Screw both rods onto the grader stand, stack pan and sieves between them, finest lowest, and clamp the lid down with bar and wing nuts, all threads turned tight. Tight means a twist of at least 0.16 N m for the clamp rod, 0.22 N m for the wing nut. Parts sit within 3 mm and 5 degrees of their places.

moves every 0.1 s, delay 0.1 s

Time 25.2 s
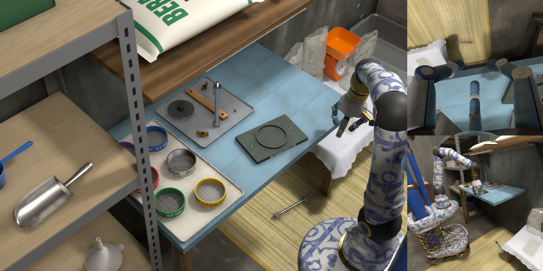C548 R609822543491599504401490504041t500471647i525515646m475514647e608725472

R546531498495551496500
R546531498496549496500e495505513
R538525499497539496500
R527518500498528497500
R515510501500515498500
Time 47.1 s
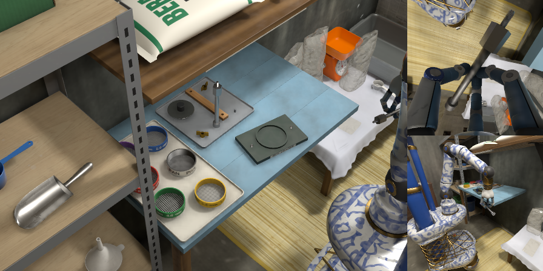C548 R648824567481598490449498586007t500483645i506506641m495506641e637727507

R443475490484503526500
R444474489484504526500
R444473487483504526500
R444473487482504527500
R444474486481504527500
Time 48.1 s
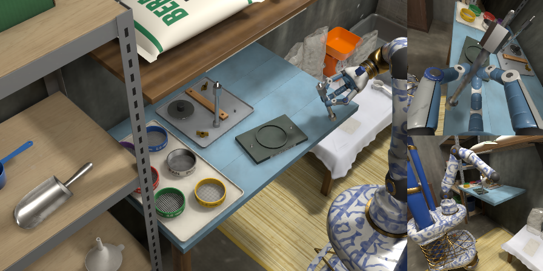C548 R585797553415527454455508589007t500483645i506506641m495506641e630733519

R453493495494500524500e489511516
R469500497496500517500e495509514
R484506499498501510500e498507511
R494509499499501505500e499505506
R499508500e500503503
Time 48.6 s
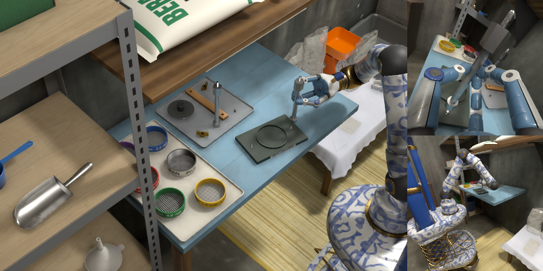C548 R567795551412497453453501588007t500483645i506506641m495506641e628737527

hold
R502502500
hold
hold
hold
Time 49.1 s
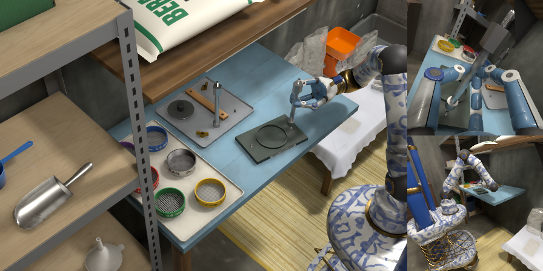C548 R567797551412495453453500588007t500483645i506506641m495506641e629739528

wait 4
R503501501
R503503502
R504505503501500499500
R504505503
R503505502
R501506501
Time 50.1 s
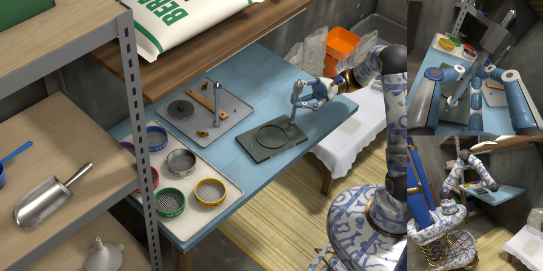C548 R568798552412497453453500588007t500483645i506506641m495506641e629739529

R501506501
R502505500
R502505500
R501505500
R501505501
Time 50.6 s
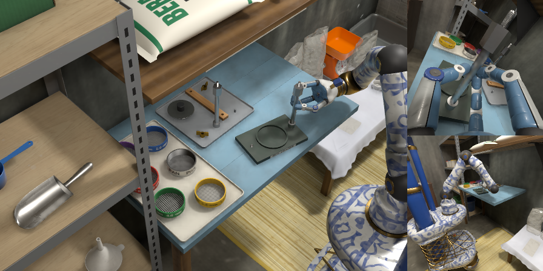C548 R568801552412497453453500588007t500483645i506506641m495506641e629741531

R501505500
R502500500
hold
hold
hold
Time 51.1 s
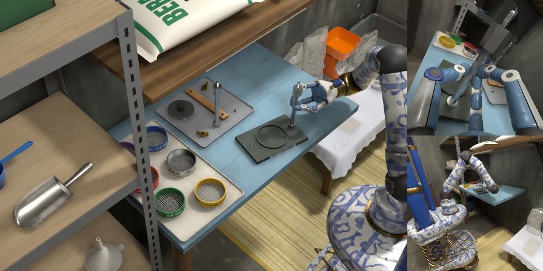C548 R567802552412497453453500588007t500483645i506507641m495507641e629741531

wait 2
R503500500500508500500
R503500499500518500500
R504500498500527500500
R504500498500531500500
R503499499500521500500
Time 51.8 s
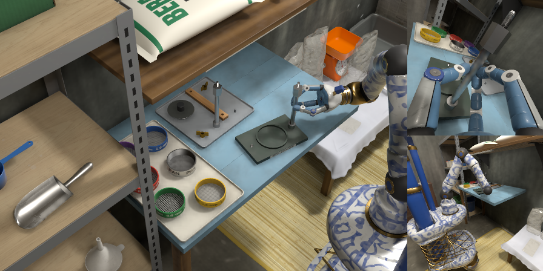C548 R568801552401497486486500599006t500483645i505506641m494506641e632734521

R503499500500508500500
R502498501
hold
hold
R502500500500500500500
hold
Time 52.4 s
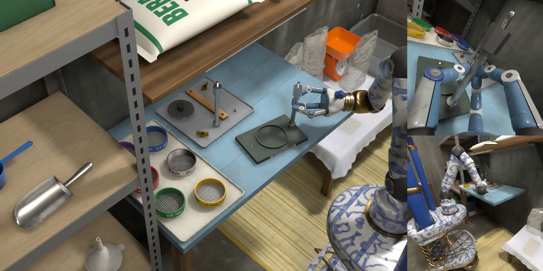C548 R568801552400497494494500600006t500483645i505506641m494506641e633732518

hold
hold
R502500500
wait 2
Ri485488487m514488488
Ri486488488
Rt500518490i490490491m510490491
R502499501t500504496i504498499m496498499
Rt500490501i519506505m481506505
R502499501t500487502i524509506m477509506
Rt500486502i524510506m477510506
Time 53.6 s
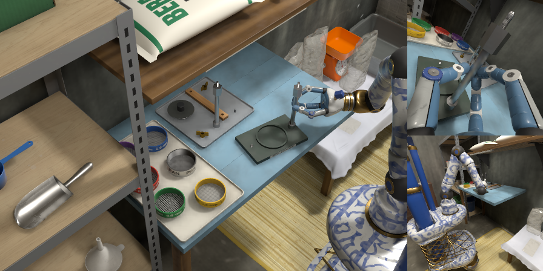C548 R568801552400497494494500600021t500478645i514509643m485509643e633732518

Rt500493501i511506502m490506502
Rt500498500i502502500m498502500
hold
Rm502499500
Rt500501500i498499500
hold
Rm501500500
R505501501i499500500
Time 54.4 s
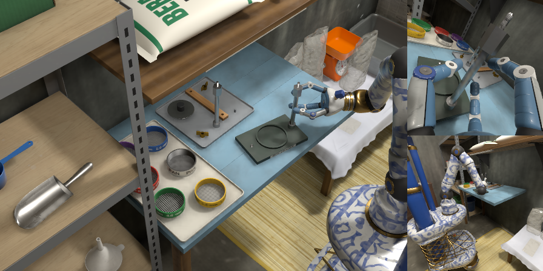C548 R568801552400497494494500600047t500469647i527515647m472515647e633732518

R511501501
R518501502
R524501502
R526501502502499500500
R525501502505499499500
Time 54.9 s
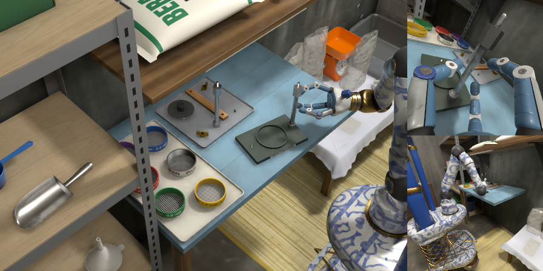C548 R576801553400497494494500600046t500469647i527515647m473516647e636732519

R519498503515499494500
R512494503529498489500
R505491501540495485500
R501491501545492483500
R499490500546489482500
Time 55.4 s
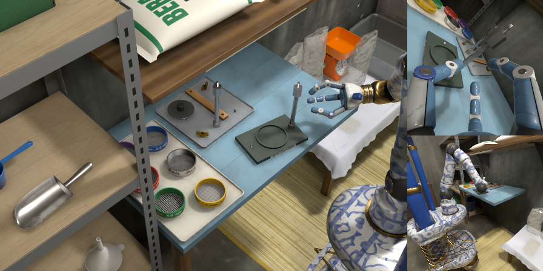C548 R582799553402518492485457589046t500469647i527515647m473516647e639726505

R499490499546485482500
R498489498544481483500
R498489498543478483500
R499490497541476483500
R499489497539473483500
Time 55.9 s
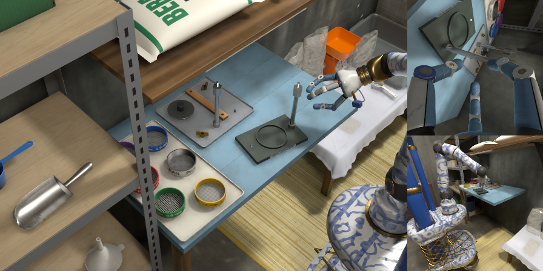C548 R581794552416554492446419522046t500469647i527515647m473516647e642723485

R501489498537469482500
R503489499535467482500
R504489500532465482500
R505489501529463481500
R505490501526460480500
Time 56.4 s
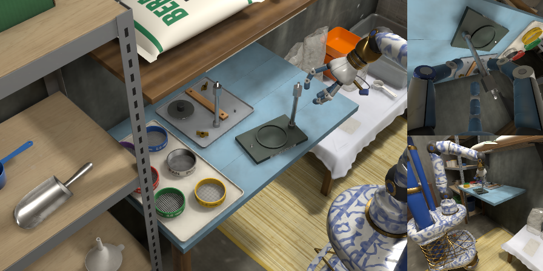C548 R583789551443582494437452439046t500469647i527516647m473516647e643723479

R503492500523458480500
R500494499519457481500
R498496497516456481500
R494498496513456481500
R491499496510456481500
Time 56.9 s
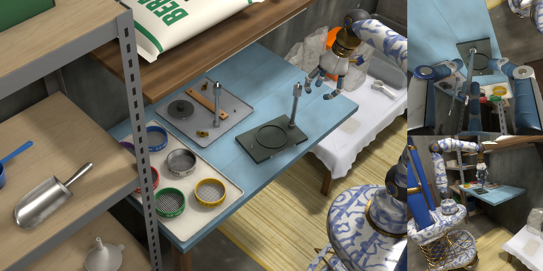C548 R584786551479598497497497400046t500469647i527515647m473516647e640723483

R486500497506464484500
R481501499503477490500
R477502500501489495500
R476502501
R479501502
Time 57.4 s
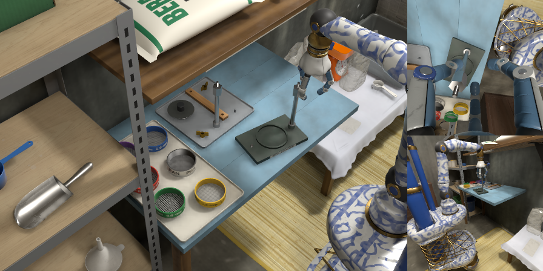C548 R574785550501600500542500409046t500469647i527515647m473516647e632724491

R485501502
R492501501500500501500
hold
R501501500
hold
